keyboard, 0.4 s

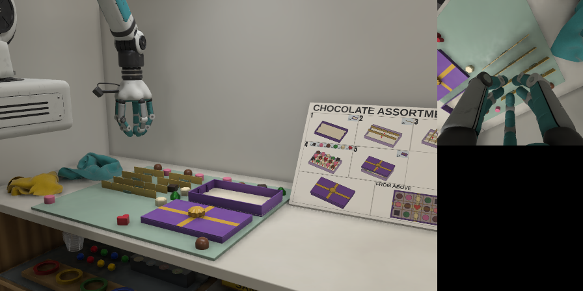R -249 213 1194, 0 100 -1, 52 1 86, 24, tips 0 -20 147, 19 -6 147, 12 16 147, -12 16 147, -19 -6 147. Base. Camera 401, 0 21 98, 100 1 0

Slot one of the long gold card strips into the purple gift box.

> d1 f39
